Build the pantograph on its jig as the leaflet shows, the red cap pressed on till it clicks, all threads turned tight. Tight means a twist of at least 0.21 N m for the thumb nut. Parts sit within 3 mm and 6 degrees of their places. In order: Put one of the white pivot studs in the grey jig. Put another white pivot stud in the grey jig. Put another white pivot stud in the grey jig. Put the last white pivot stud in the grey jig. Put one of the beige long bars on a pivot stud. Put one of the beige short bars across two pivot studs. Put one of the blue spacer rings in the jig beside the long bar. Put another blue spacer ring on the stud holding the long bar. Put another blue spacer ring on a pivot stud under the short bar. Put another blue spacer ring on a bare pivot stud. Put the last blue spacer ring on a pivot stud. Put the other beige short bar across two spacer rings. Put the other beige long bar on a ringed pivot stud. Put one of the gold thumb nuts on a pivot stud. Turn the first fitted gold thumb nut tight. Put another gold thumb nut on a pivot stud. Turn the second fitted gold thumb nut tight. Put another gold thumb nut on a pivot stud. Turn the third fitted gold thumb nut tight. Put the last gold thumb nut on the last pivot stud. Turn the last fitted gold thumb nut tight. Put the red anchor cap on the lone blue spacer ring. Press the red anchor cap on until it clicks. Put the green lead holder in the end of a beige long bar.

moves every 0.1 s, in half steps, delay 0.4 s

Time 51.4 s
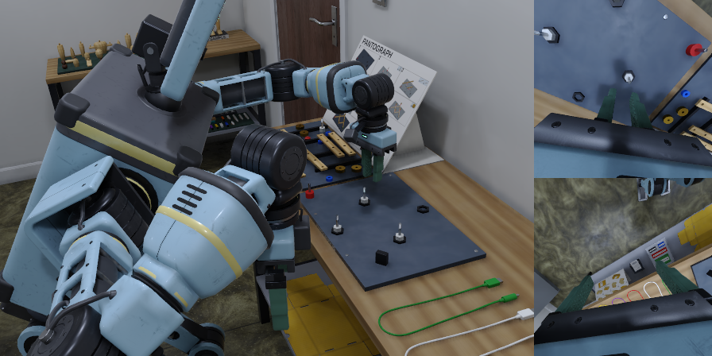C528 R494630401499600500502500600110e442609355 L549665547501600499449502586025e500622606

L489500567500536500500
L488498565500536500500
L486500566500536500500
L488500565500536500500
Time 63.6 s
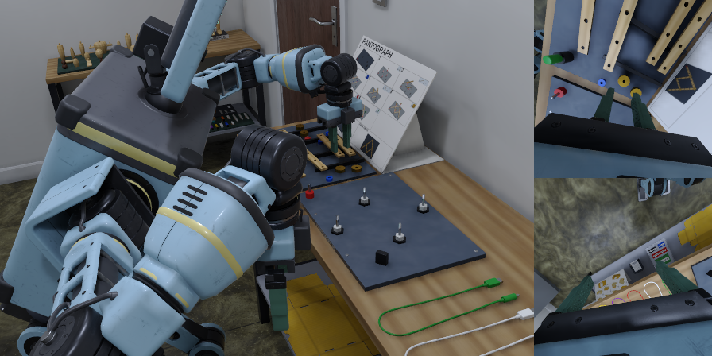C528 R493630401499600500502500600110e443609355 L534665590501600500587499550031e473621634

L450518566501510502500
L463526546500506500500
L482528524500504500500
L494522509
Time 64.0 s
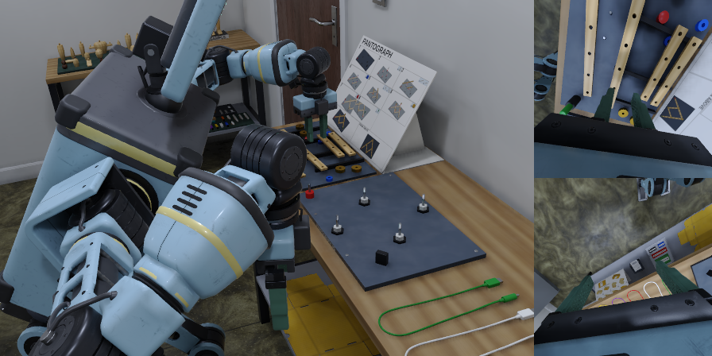C528 R493630401499600500502500600110e443609355 L520665609502600500591499541031e452620643

L499512503
hold
hold
hold
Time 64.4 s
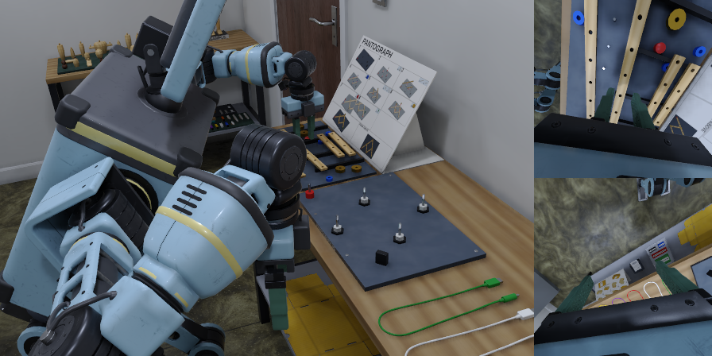C528 R493630401499600500502500600110e443609355 L513671617501600500593499536031e440619645

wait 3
L498514501
L498530501
L498536501
L498532501
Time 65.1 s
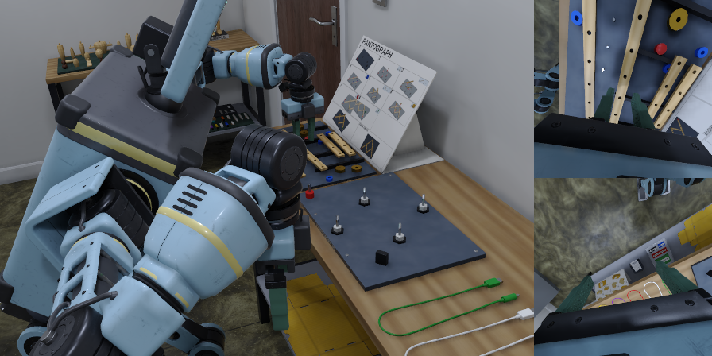C528 R493630401499600500502501600110e443609355 L513672618501600500593499537031e440619645

L500524500
L500516500
L500508500
hold
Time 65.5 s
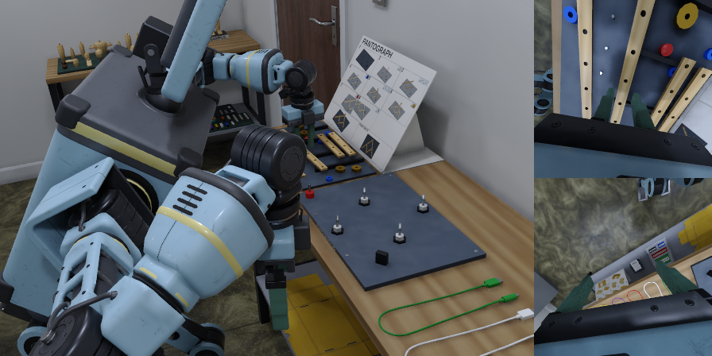C528 R494630401499600500502501600110e443609355 L513678618501600500593499537031e440619645

hold
L500500500500500500469
hold
hold
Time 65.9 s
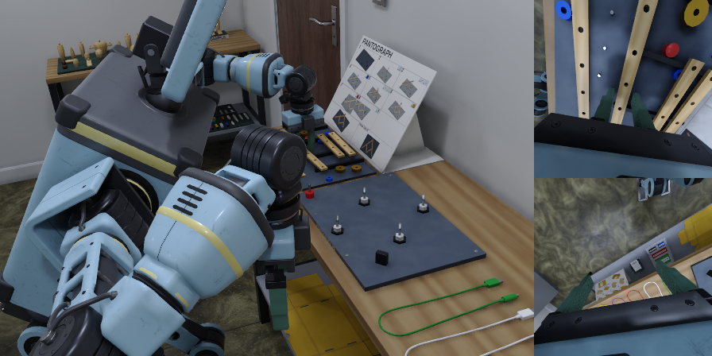C528 R494630401499600500502501600110e443609355 L513681618501600500593499537031e440620645

hold
L500486500
L500464500
L504444492500496500500
L511432481500492500500
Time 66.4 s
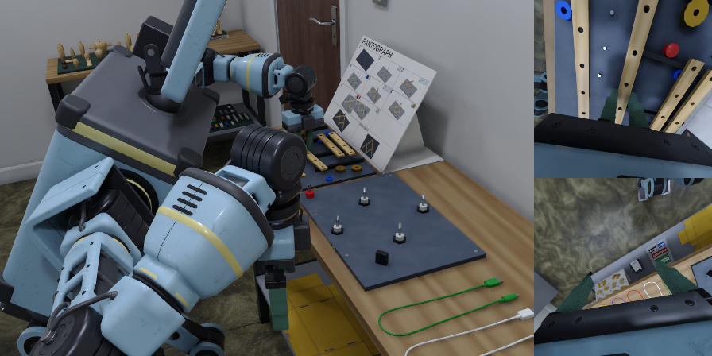C528 R493630401499600500502501600110e443609355 L513681618501600500593499537019e440620645

L523442459500486500500e542494494
L537466433498478501500e566498488
L548486416498472501500
L552496411500470500500
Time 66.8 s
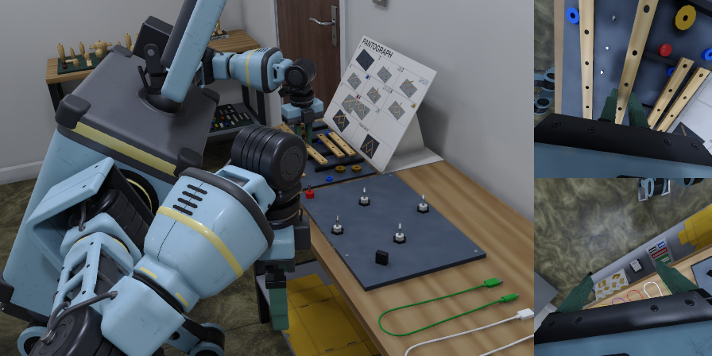C528 R493630401499600499502501600110e443609355 L513674617501600500593499538019e440619645

L552498411500470500500
L551500409500470500500
L551502409500470500500
L551502409500470500500e581502452
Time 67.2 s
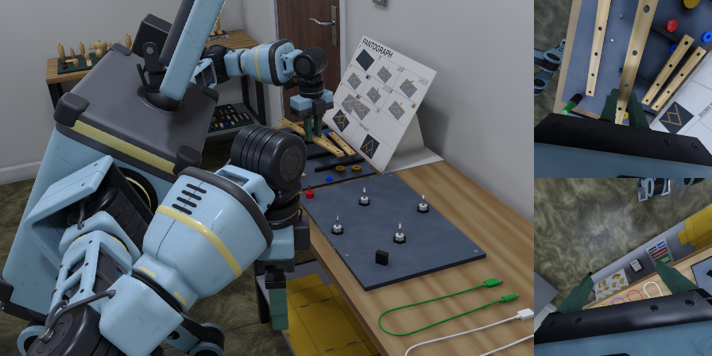C528 R493630401499600499502501600110e442608355 L520665604501600499586500552019e453619643

L551500409499470498500
L549498410499468498500
L549500410500468500500
L550502412500470500500
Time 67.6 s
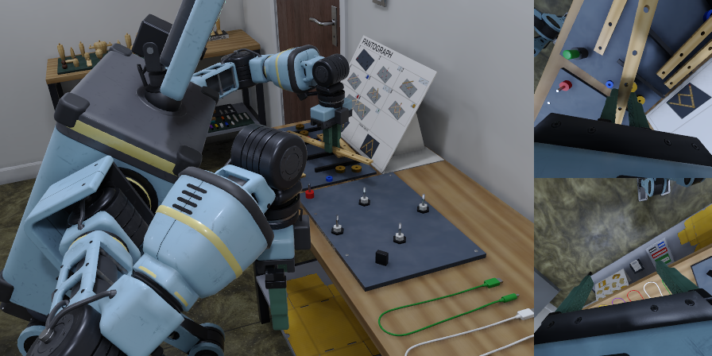C528 R493630401499600499502501600110e442608355 L531665584500600500572500570019e472622634

L547502419499472498500
L539504429499476498500
L530510447501482497500
L518516469502490499500
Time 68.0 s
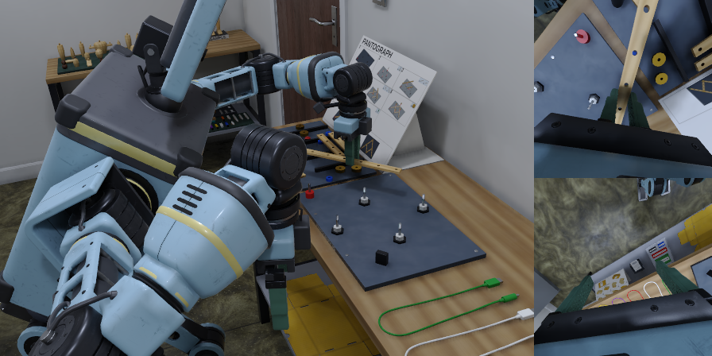C528 R493630401499600499502501600110e443609355 L542665564500600499553500585019e489622621

L509514485500496500500
hold
hold
hold
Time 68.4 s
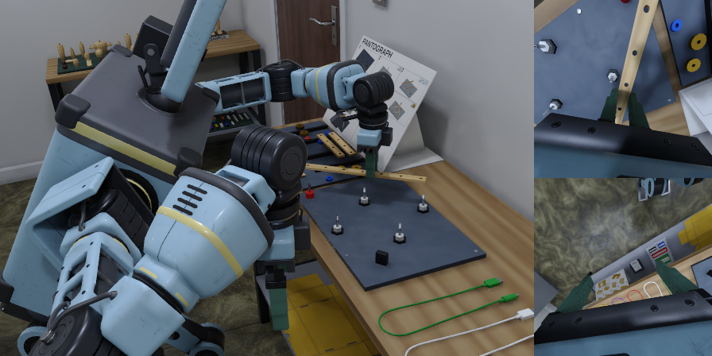C528 R494630401499600499502501600110e443609355 L551666549501600499537500593019e500623607

hold
hold
hold
hold
hold
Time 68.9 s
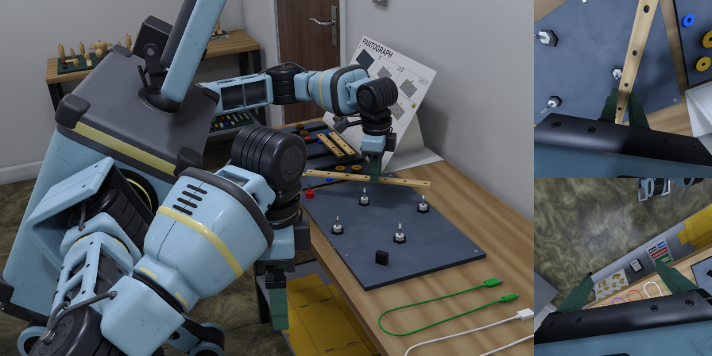C528 R493630401499600500502501600110e443609355 L552668547501600499536500593019e501624605

hold
L499500498
L498502494e501494497
L496506491
L496506491
L496508491
L498504489
L496506491
L496506491498500501500
